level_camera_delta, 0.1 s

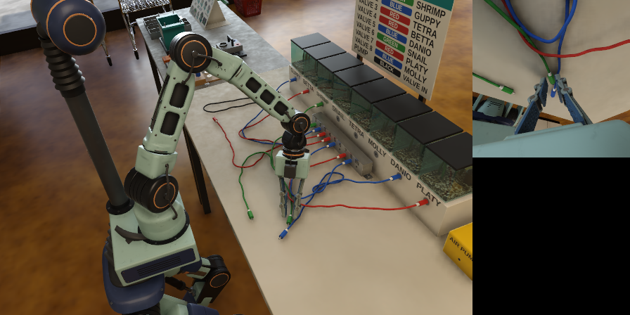R 72 891 814, -10 94 -33, 96 1 -28, 21. Base. Camera 929, -7 63 77, 99 10 0

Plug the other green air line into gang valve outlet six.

R500502500
